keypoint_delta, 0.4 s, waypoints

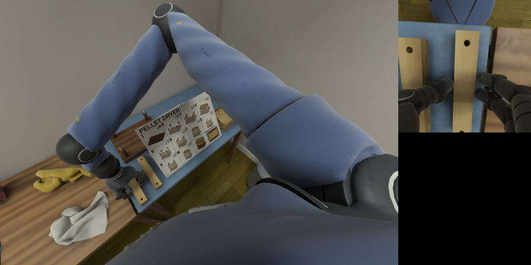R -308 662 175, 0 100 0, -76 0 -65, 37, tips 0 -30 177, 15 30 178, -15 28 178. Base. Camera 1481, 0 80 60, 100 0 0

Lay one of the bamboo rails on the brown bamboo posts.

R500500500492500493508500507t500509498i500494499m500492499 B500500500
